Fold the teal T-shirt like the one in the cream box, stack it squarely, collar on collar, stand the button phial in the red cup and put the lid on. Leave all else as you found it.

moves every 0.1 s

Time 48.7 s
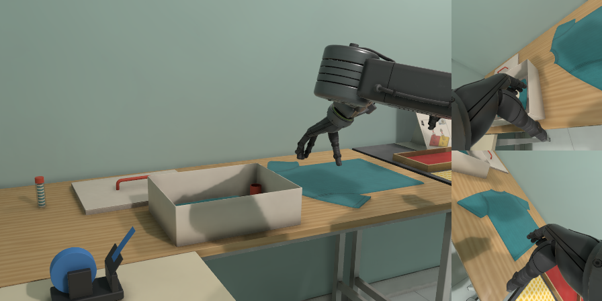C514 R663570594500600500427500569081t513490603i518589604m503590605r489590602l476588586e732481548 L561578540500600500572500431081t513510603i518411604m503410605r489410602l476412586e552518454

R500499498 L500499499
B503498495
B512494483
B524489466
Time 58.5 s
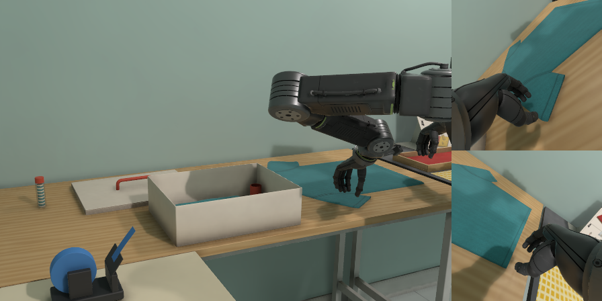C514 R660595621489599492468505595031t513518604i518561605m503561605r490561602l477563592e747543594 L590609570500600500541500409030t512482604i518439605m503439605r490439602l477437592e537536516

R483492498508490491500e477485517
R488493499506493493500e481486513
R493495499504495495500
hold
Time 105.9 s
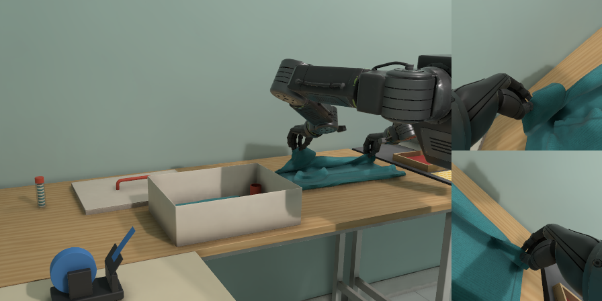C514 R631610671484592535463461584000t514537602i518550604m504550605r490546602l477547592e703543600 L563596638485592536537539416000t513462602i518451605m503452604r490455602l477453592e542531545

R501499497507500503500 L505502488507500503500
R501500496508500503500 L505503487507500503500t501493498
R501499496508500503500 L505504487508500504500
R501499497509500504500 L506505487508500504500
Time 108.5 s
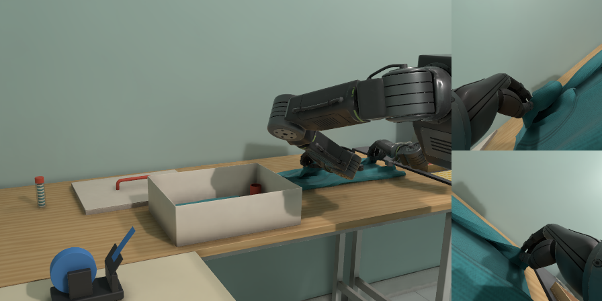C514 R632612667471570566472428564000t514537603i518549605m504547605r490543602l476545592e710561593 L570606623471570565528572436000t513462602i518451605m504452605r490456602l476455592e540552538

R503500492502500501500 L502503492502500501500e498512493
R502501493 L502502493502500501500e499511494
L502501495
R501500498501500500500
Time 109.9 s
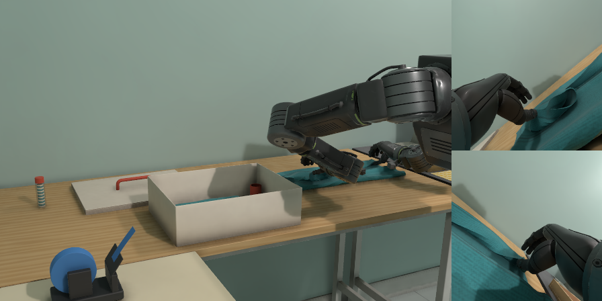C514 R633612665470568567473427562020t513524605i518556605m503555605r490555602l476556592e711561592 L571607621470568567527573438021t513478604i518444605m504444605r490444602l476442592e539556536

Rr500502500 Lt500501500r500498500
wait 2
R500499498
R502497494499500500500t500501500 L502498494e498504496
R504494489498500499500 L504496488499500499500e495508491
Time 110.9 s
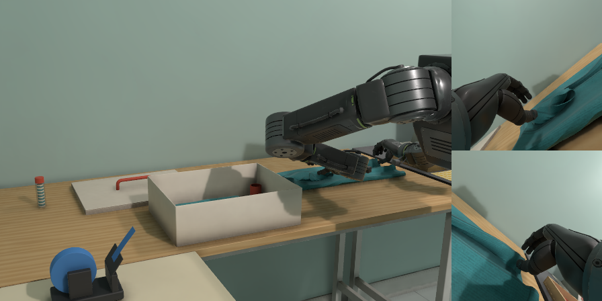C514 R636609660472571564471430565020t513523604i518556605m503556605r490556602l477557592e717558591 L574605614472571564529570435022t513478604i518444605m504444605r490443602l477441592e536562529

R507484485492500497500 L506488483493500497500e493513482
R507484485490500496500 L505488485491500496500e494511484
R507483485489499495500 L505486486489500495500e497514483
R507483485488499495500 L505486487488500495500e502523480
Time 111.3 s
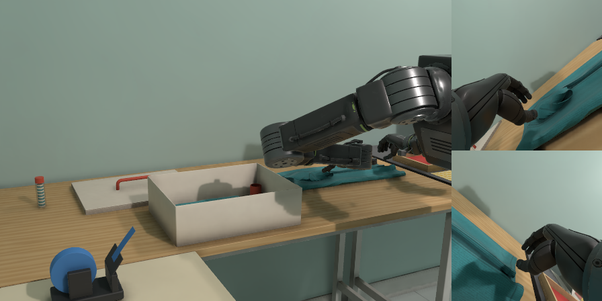C514 R638604654475579556468439572020t513523604i518556605m503556605r490556602l477557592e722552591 L576601609475579556532562428022t513478604i518444605m504444605r490443602l477441592e534566523

R508482486488500495500 L506485487488500495500e510537475
R509482488488500495500 L506483489489501495500e527554470
R509483489488500494500 L505482490489501495500e551571466
R508483491488500494500 L503482492489500495500e583580467
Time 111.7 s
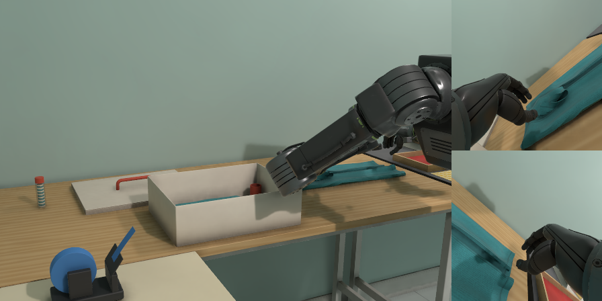C514 R642599650480587544465452580020t513523604i518556605m503556605r490556602l477557592e726544590 L579596605481587545534548420022t513478604i518444605m504444605r490443602l477441592e541582514

R508484493489500495500 L502481494490500496500e613573477
R507485495489500495500 L497487493490498496500e631554487
R506486496490500496500 L494494493491498497500e616529495
R505487498491500496500 L494499493493498498500e585510500
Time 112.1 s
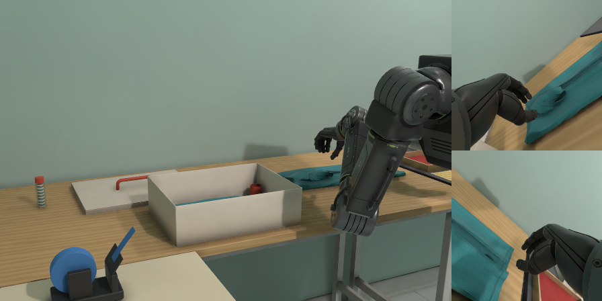C514 R645594648486594532462465586020t513523604i518556605m503556605r490556602l477557592e728539590 L580591603487593534537536414022t513478604i518444605m504444605r490443602l477441592e580603509

R503490499494500497500 Le549501502
R501494499
L500499499
L500499499500499501500
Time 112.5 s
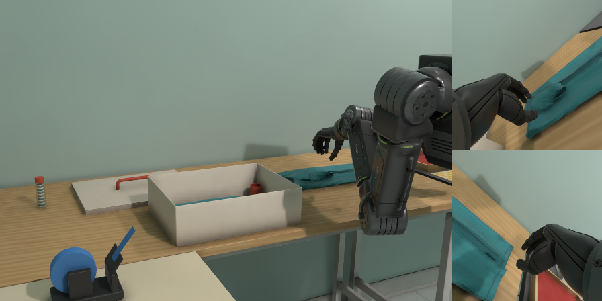C514 R645592648488595527462470587020t513523604i518556605m503556605r490556602l477557592e728536590 L579591602487594531538533414022t513478604i518444605m504444605r490443602l477441592e592603509

hold
hold
hold
hold
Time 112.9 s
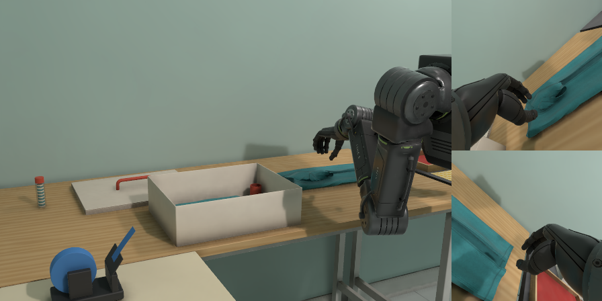C514 R646592648488595527462470587020t513523604i518556605m503556605r490556602l477557592e728536590 L579591602486594530538533414022t513478604i518444605m504444605r490443602l477441592e592603509

R500499496499496500500t500497500i500502500m500502500r500502500l500503500
R502499494499492499500t500492500i500507500m500508500r500508500l500508500
R503498492499489498500i500507500 L500499499
R504498491499488498500e509493494
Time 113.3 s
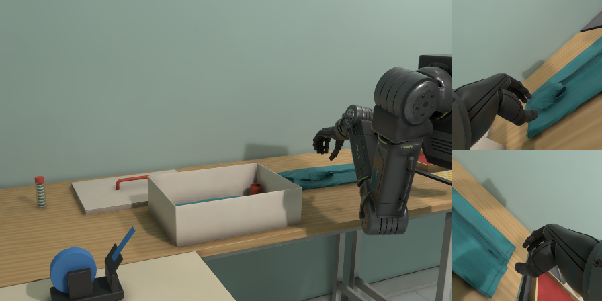C514 R646592646487596525453472584034t513517604i518562605m503563606r490563602l477565592e730535589 L579591602486594530538533414022t513478604i518444605m504444605r490443602l477441592e592603509

R504498490499486497500e509491494
R504498489499485497500
R505498488499483497500
R505499487499482497500
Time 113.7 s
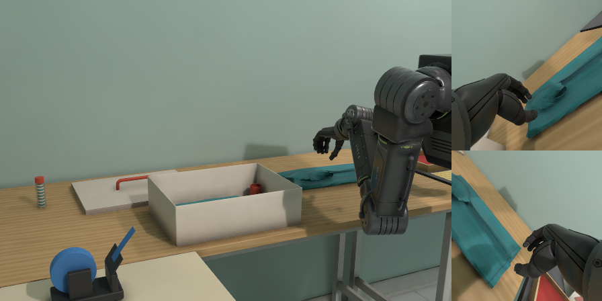C514 R648591642486597522438475574036t513516604i518563605m503564606r490564602l477565592e734533586 L579591602486594530538533414022t513478604i518444605m504444605r490443602l477441592e592603509

R506499486499481496500
R505499485499480496500
R506498485498479496500
R506498485498478496500
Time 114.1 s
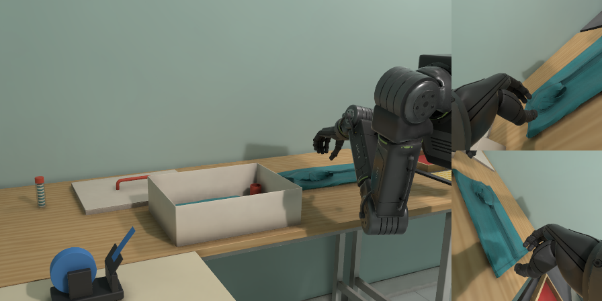C514 R650591637487598517421479557036t513516604i518563605m503564606r490564602l477565592e737530584 L579591602486594530538533414022t513478604i518444605m504444605r490443602l477441592e592603509

R506498485498477496500
R506498485499477496500
R506498484498477496500
R506498483498477496500
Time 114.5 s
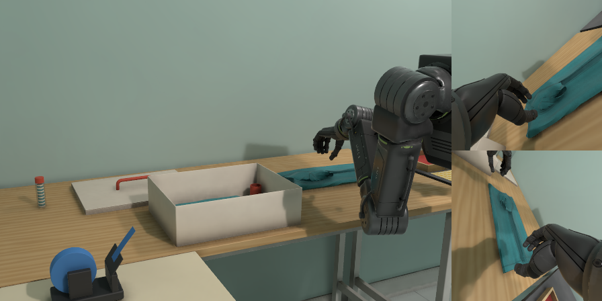C514 R653591633488599512407484535036t513516604i518563605m503564606r490564602l477565592e738527582 L579591602486594530538533414022t513478604i518444605m504444605r490443602l477441592e592603509

R506497483498476496500
R505498483498476496500
R505498483498476495500
R505498483498477496500
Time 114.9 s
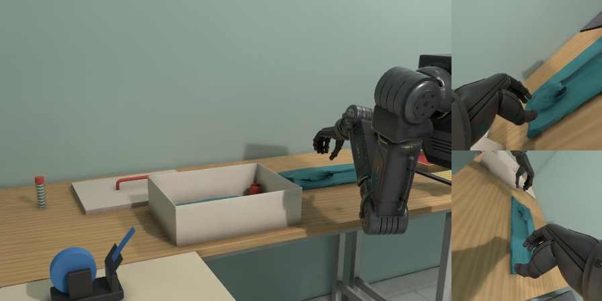C514 R655591627490599507401490508036t513516604i518563605m503564606r490564602l477565592e739528582 L579591602486594530538533414022t513478604i518444605m504444605r490443602l477441592e592603509

R506498484499477496500
R506499485499478496500
R505499486499479496500
R505499486498481496500
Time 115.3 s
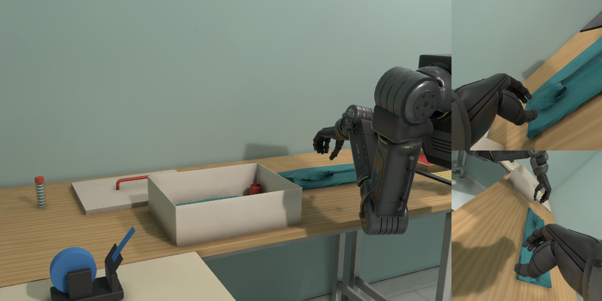C514 R657591622493600503402494482036t513516604i518563605m503564606r490564602l477565592e738529583 L579591602486594530538533414022t513478604i518444605m504444605r490443602l477441592e592603509

R504498487498482496500
R504499487499483496500
R504498488499484497500
R504499489499485497500
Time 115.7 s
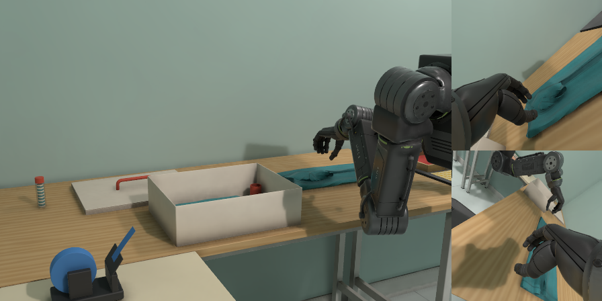C514 R659590618497600501407497463036t513516604i518563605m503564606r490564602l477565592e737529584 L579591602486594530538533414022t513478604i518444605m504444605r490443602l477441592e592603509

R503499490499487497500
R502499492499489497500
R501499494499493498500
hold
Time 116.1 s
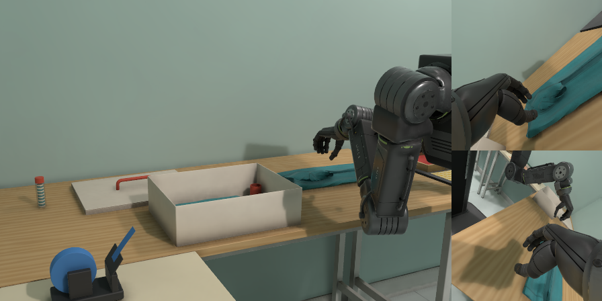C514 R660590616500600500412500452036t513516604i518563605m503564606r490564602l477565592e735529585 L579591602486594530538533414022t513478604i518444605m504444605r490443602l477441592e592603509

R500499498
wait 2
L501498500500501500500
L509494506502505500500
L524485516505513501500e491496514
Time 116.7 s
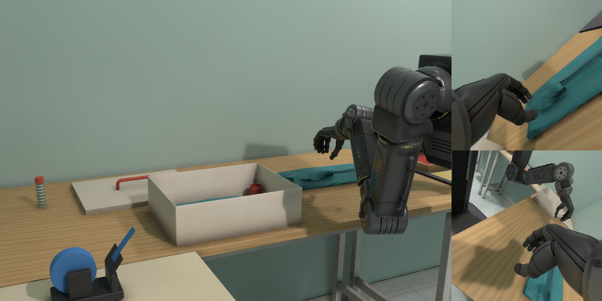C514 R660590616500600499412500452036t513516604i518563605m503564606r490564602l477565592e735529585 L580590603487594531537534413022t513478604i518444605m504444605r490443602l477441592e592603510

L544475527508523503500e483492523
L564466534510533505500e475486533
L583461534511541506500e469478541
L597463527510548508500e463470546
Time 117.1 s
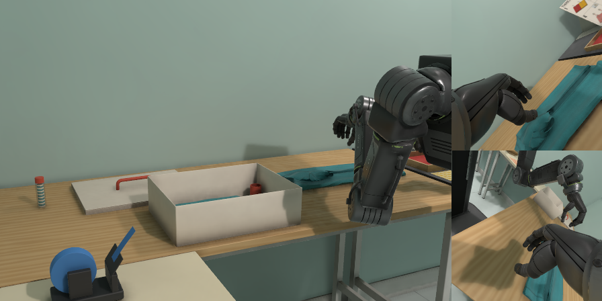C514 R660590616500600499412500452036t513516604i518563605m503564606r490564602l477565592e735529585 L599580614494590543505544410022t513478604i518444605m504444605r490443602l477441592e585599519

L602472515507552511500e458460550
L597486503503554513500e455451551
L580502493498551514500e453441549
L555517489492545514500e453432544
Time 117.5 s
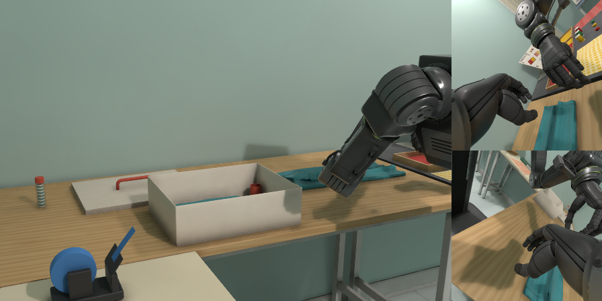C514 R660590616500600499412500452036t513516604i518563605m503564606r490564602l477565592e735529585 L633574618508588547447543428022t513478604i518444605m504444605r490443602l477441592e571584536

L526526490487536514500e454425538
Re499497501 L497529494483525513500e458421530
L472528500480514511500e462420521
L454524504478503508500e468423513
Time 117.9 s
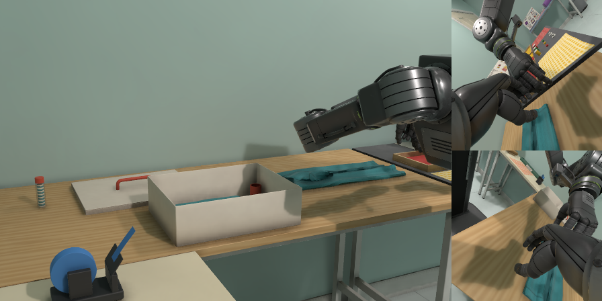C514 R660590616500600499412500452036t513516604i518563605m503564606r490564602l477565592e735528585 L638584616506596528419521445022t513478604i518444605m504444605r490443602l477441592e557558548

L443518507479495505500e472429505
L439510509481489503500e478438500
L442502510485486501500e483451496
Re499500501 L451497509490487500500e487461496
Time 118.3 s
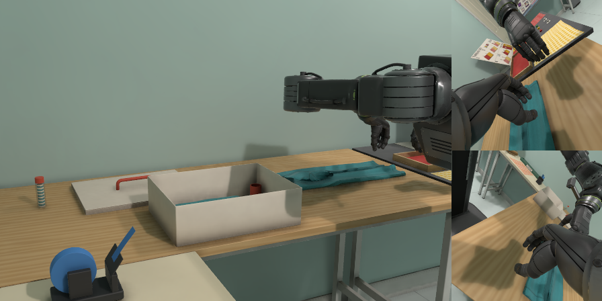C514 R660590616500600499412500452036t513516604i518563605m503564606r490564602l477565592e735528585 L619589618500600506424504436022t513478604i518444605m504444605r490443602l477441592e548536548

L464496506494490500500e492473497
L478497503496494501500
hold
hold
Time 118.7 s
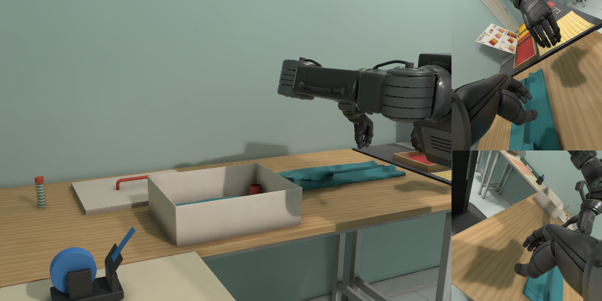C514 R660590616500600499412500452036t513516604i518563605m503564606r490564602l477565592e735528585 L609588619500600500430500429022t513478604i518444605m504444605r490443602l477441592e546529547

hold
L500499499
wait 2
B506502495
B515506485
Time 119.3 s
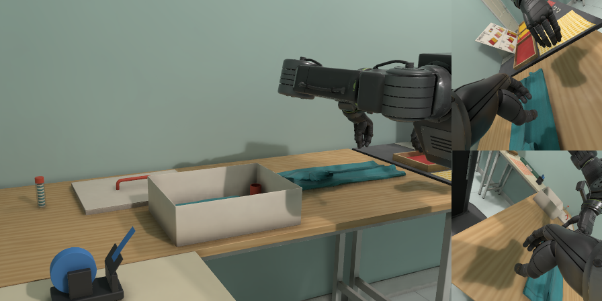C514 R660590616500600500412500452036t513516604i518563605m503564606r490564602l477565592e735528586 L610588620499600500430499429022t513478604i518444605m504444605r490443602l477441592e546529548

B526510475
L497501502500500499500 B536513467
L498501501 B544515460
B548516455
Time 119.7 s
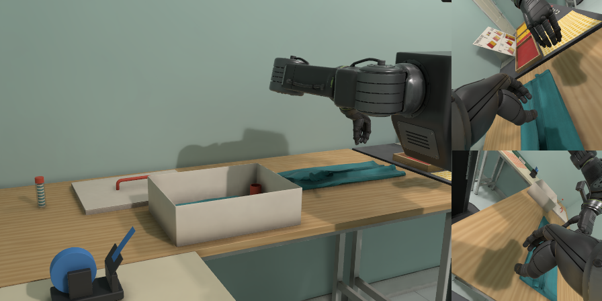C514 R661590626500600500408500461036t513516604i518563605m503564606r490564602l477565592e733528588 L611588635500600500423500436022t513478604i518444605m504444605r490443602l477441592e541530569

B551517453
B550517453
B547516456
B542514461
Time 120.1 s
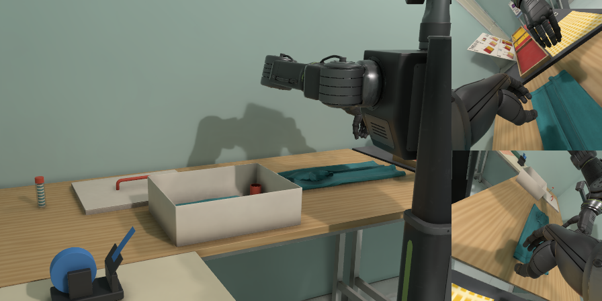C514 R666590640500600499403500474036t513516604i518563605m503564606r490564602l477565592e731528592 L617588655500600500415500447022t513478604i518444605m504444605r490443602l477441592e539529600

B535512468
B525509476
B513505487
hold
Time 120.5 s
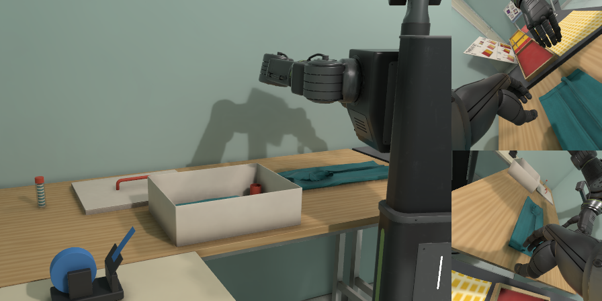C514 R669591647500600499402500482036t513516604i518563605m503564606r490564602l477565592e731528593 L621588666500600499411500454022t513478604i518444605m504444605r490443602l477441592e539529616

hold
hold
hold
hold
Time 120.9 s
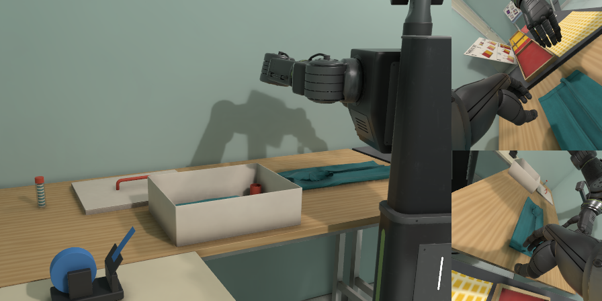C514 R669590646500600500402499482036t513516604i518563605m503564606r490564602l477565592e731528594 L622588665500600500411500454022t513478604i518444605m504444605r490443602l477441592e539529616

hold
hold
hold
hold
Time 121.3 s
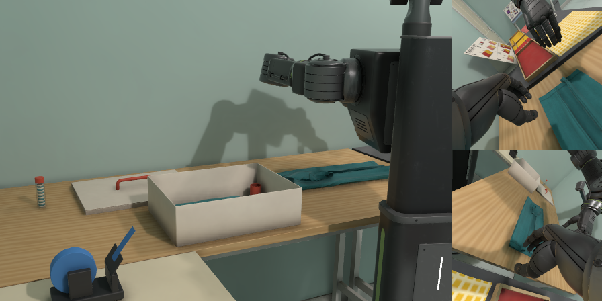C514 R669590646500600500402500482036t513516604i518563605m503564606r490564602l477565592e731528594 L622588665500600500411500454022t513478604i518444605m504444605r490443602l477441592e539529616

hold
R493503498500499500500 L501504499t500503500i500497500m500497500r500497500l500498500
R487507496500497500500 L504508499500501500500t500507500i500493500m500493500r500493500l500493500
R480511495500495500500 L507513500
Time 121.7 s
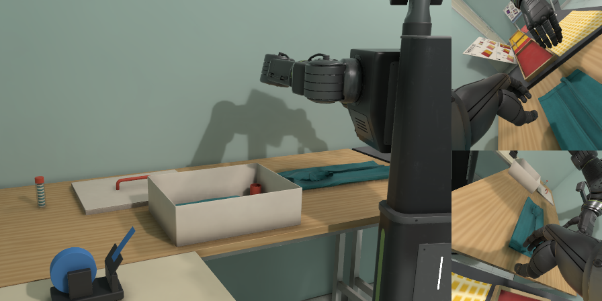C514 R667591646500600499402499480036t513516604i518563605m503564606r490564602l477565592e730528595 L622589666500600500411500454028t513481604i518440605m504440605r490440602l477438592e540530616

R476514494500494500500 L508516500500502500500
R473516494501493500500 L510519500500502500500
R470518493501493500500 L511520500501502500500
R469518493501492500500 L511522500501502500500
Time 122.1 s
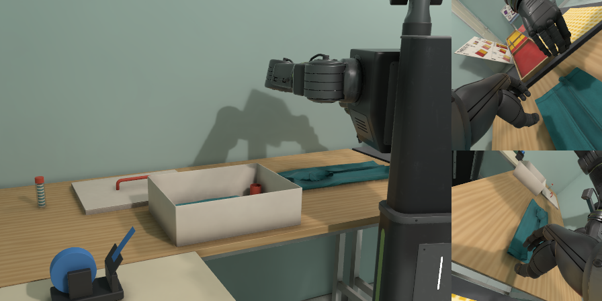C514 R659597644500600500404500473036t513516604i518563605m503564606r490564602l477565592e726530600 L626595666500600499410500456036t513485604i518437605m504437605r490436602l477434592e544535617

R469518492500492500500e481504523 L511522500501502500500
R470517493500492500500e480504522 L511521500500502500500
R472516493500493500500 L510519500500502499500
R476514494501494500500 L509516500e513510500
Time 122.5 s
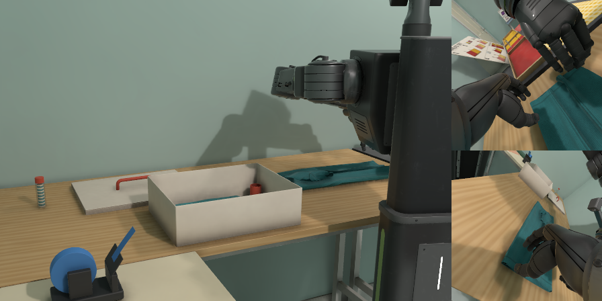C514 R648603642500600500407500464036t513516604i518563605m503564606r490564602l477565592e720531607 L630603667500600499409500459036t513485604i518437605m504437605r490436602l477434592e548540618

R480512495501495500500 L507513500501502500500
R487507496 L504508499501501500500
hold
L500500499
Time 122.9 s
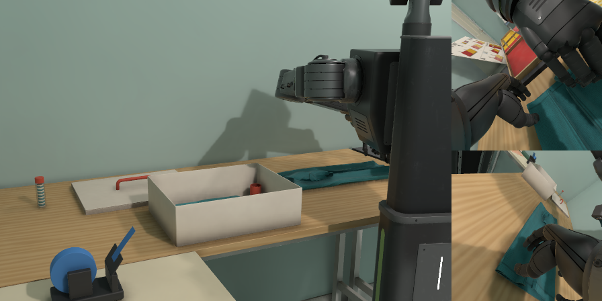C514 R643607641500600500408500460036t513516604i518563605m503564606r490564602l477565592e716533611 L632607667500600500408500460036t513485604i518437605m504437605r490436602l477434592e551542618

hold
hold
R499503499 L499503498
R499507499 L499506498
R499511499 L499510498
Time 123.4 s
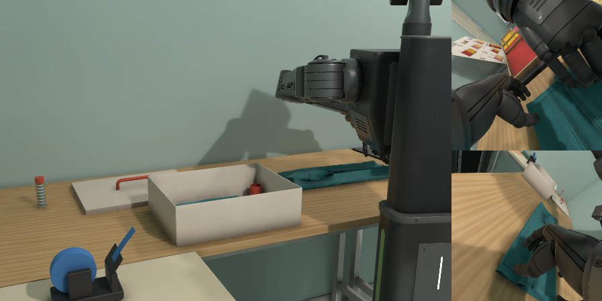C514 R643608641500600500408500460036t513516604i518563605m503564606r490564602l477565592e716533611 L632608667500600500408500460036t513485604i518437605m504437605r490436602l477434592e551542618

R499513499 L499513498
R499514499 L499514497
R499514499 L499514497
R500513499 L499513497
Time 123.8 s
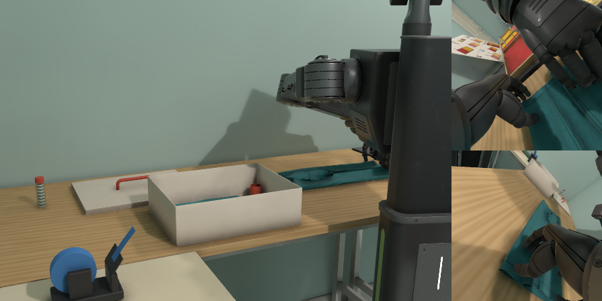C514 R643612641500600500408500460036t513516604i518563605m503564606r490564602l477565592e715536611 L632612667500600500408500460036t513485604i518437605m504437605r490436602l477434592e552545617

R500511499 L499511497
R499507499500500500500 L500507498
hold
hold
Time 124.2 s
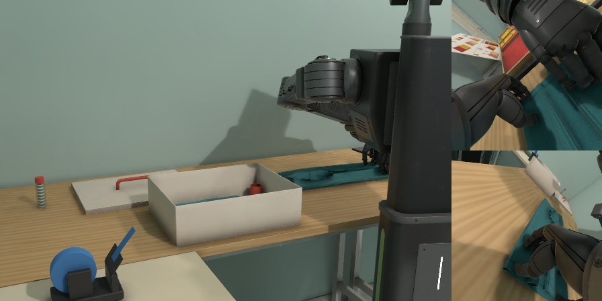C514 R643616641500600500408500460036t513516604i518563605m503564606r490564602l477565592e714538612 L632616666500600500408500460036t513485604i518437605m504437605r490436602l477434592e553547617

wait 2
R500500499 L499500499
R500502499 L499502499
R500503499 L499503498
R499503499 L499503498
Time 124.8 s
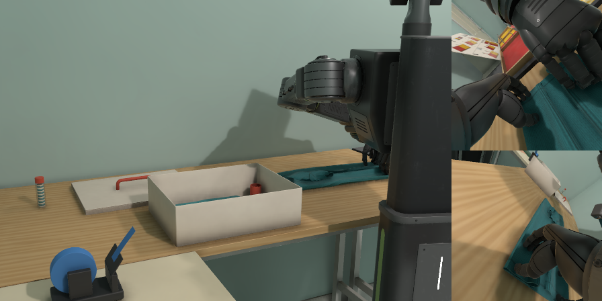C514 R643616641500600500408500460036t513516604i518563605m503564606r490564602l477565592e714538612 L632616666500600500408500460036t513485604i518437605m504437605r490436602l477434592e553548617

R499503499 L499503498
R499503499 L499504499
R499503499t500499500
Rt500502500i500498500m500498500r500498500l500499500 Lt500498500i500502500m500502500r500502500l500502500
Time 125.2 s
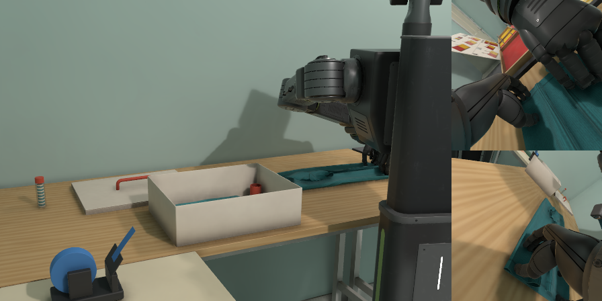C514 R643617641500600500408500460036t513515604i518563605m503563605r490564602l477565592e714539612 L632617666501600500408501460036t513485604i518437605m504437605r490436602l477434592e553549617

Rt500506500i500497500r500494500l500494500 Lt500494500m500501500r500505500l500506500
Rt501513498i500495499m500497499 Lt501488498i500505499m500503499
Rt501517497i500492499m500496499r500496500 Lt501483496i500508499m500504499r500504500
Rt501514497i500493499m500496499r500497500l500497500 Lt501486497i500508499m500504500l500502500
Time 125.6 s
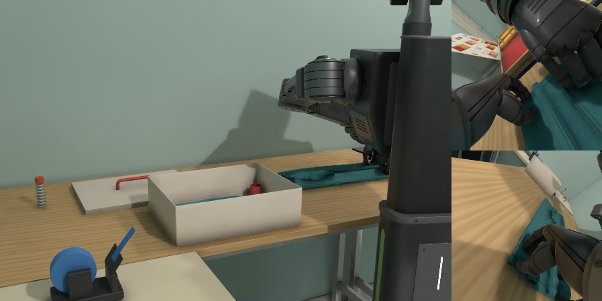C514 R643617641500600500408500460021t513525603i518558604m503560604r490558602l477560592e714539612 L632617666501600500408501460022t513475603i518441604m504439604r490441602l477440592e553549617

Ri500494499m500496500r500497500l500497500 Lt501490498i500507499m500504500r500503500l500503500
Rm500496500r500496500l500496500 Li500505499m500504500r500503500l500504500
R500502499t500502500 L499502499t500496499i500505499m500504500r500504500l500504500
Rt500500501i500498500r500497500l500497500 Lt500498500i500503500r500504500l500503500
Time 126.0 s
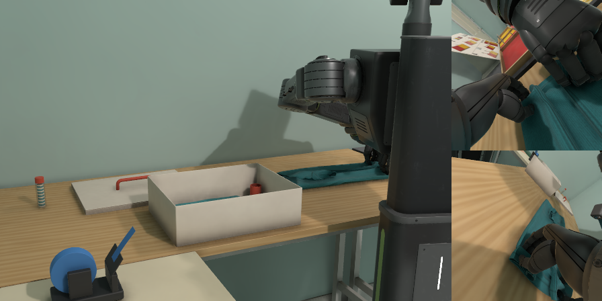C514 R643617641500600500408500460011t514532602i518554604m503556604r490554602l477556592e714539612 L632617666501600500408501460010t514467601i518446604m504443604r490445602l477444592e553549617

Rt500498501i500499501m500499501 L499502499t499501501i500501501l500502500
Rt500499501m500499501r500498500l500498500 Li500501500m500502500r500502500l500502500
Rt500501500i500498500m500498500r500498500l500498500 L498503499t500499500i500502500m500502500r500502500l500502500
R501503500t500502500i500497500m500497500r500498500l500498500 Lt500498499i500503499m500503500l500502500
Rt500506498i500495499m500496500r500498500l500498500 Lt500493498i500506499m500504500
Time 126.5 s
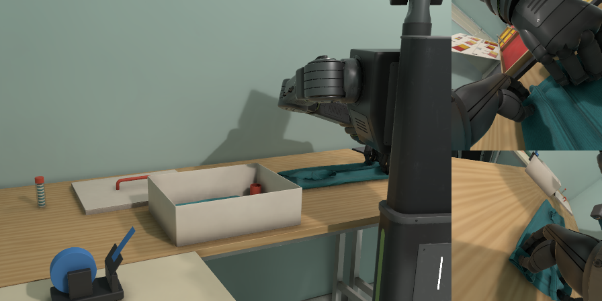C514 R643617641499600500408500460010t513531603i518553605m503554604r490551602l477552592e714539612 L632617666501600500408501460009t514468602i518447604m504446604r490449602l477447592e553549617

Rt501508497i500494498m500496499r500498500 Lt500492498r500501500
Rt501509497i500494498m500496499r500498500l500498500 L499502499r500501500l500501500
R500502499 Lt501493497i499506498m500503499r500502500l500502500
R500502499i499495499 L499503499t501492497i499507498m500503499r500503500l500502500
Rt501508497r500499500
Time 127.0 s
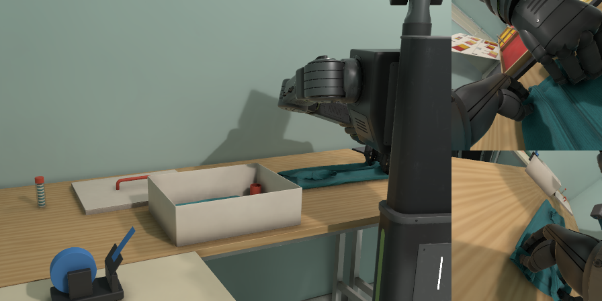C514 R643617641500600500408500460005t513533602i517551604m503551604r490549602l477550592e714539612 L632617666501600500408501460004t514466602i517449604m504450604r490452603l477450592e553549617

Ri500494498m500497499l500499500 Lm500502500
Rt501509497r500499500 Ll500501500
Rr500499500 L498502499m500502500
hold
R500503499m500497500
L499503499i500507499
Ri499494499r500499500
Rm500497499l500499500 Lt501492497i500507498m500502499r500501500l500501500
Ri499493498m500496499r500498500 Lt500491497i500507498m500503500r500502500
R501503500t502510496i500493498
Li500507498
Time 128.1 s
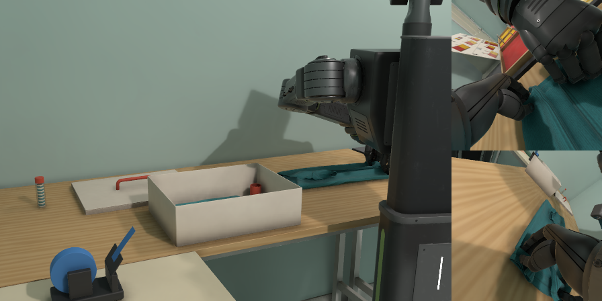C514 R643617641499600500409500460004t513533602i518550605m503550604r490547603l477548592e714539612 L632617666501600501408501460003t514465602i518450605m503451605r490453603l476452592e553549617

Lt501490497i500508498m500503499l500501500
Rl500499500 Lt501490496r500501499
Rt501511496 Ll500501500
R500501499500500499500 L498501499t500489496i499509497m500504499r500502500l500501500
R499497499500500498500 L497498498500500500500
R498493498500500497500m500496499r500498499 L496493498500500499500
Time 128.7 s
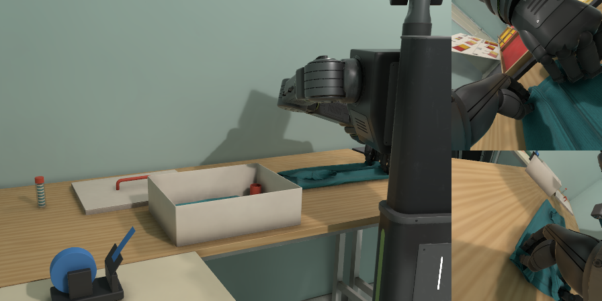C514 R643617641501600500409501460004t513534603i518550605m503550605r489547603l476547592e714539612 L632617666501600500408501460002t514465603i517450605m503452605r490455603l476453592e553549617

R497489498501500496500i499492498 L495489498501500498500l501501500
R495485497502500496500 L494485497502500497500i500509497
R494483496502500496500t502512496l500499500 L493483496502500496500l500501500
R493482495502500495500i500492497m501496499 L493482496501500495500t501489495r500501500
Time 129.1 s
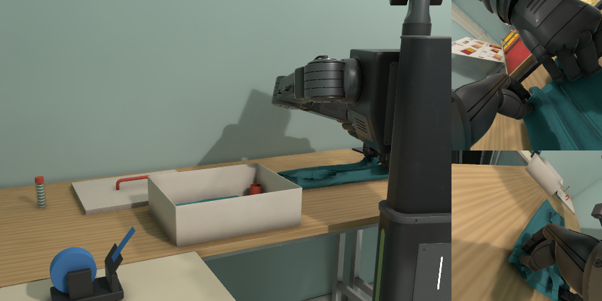C514 R642612640505600502409506460003t513533603i517549605m503549605r489546602l476547592e714535613 L630612665504600502409505460001t514465603i517450605m503452605r490455603l477454592e548547617

R492482495502500495500r500498500 L491482496502500495500
R490482495502500494500t502513495m500495498l501499500 L490481496502500495500
R489481495502500494500i500492497m500495498 L489481495503500494500
R488481494503500493500e489480508 L487481494503500493500
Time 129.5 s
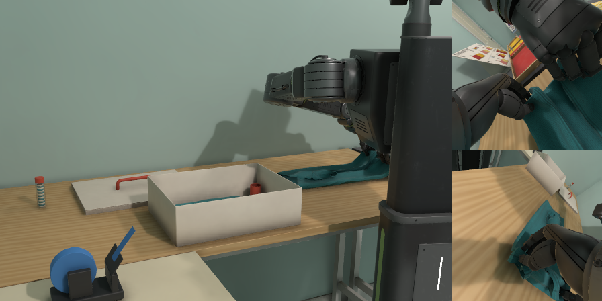C514 R639606639512599505409513460003t513533603i518549605m503549605r489544602l477546592e712531614 L627606665511599505409512460001t514465603i518450605m503452605r490456603l477454592e542545616

R487481493503500493500 L486482494503500492500e476495494
R486482493503500492500l500499500 L485482493503500492500
R485483492503500492500 L485482493503500493500
R484483492503500493500 L484483492502500493500
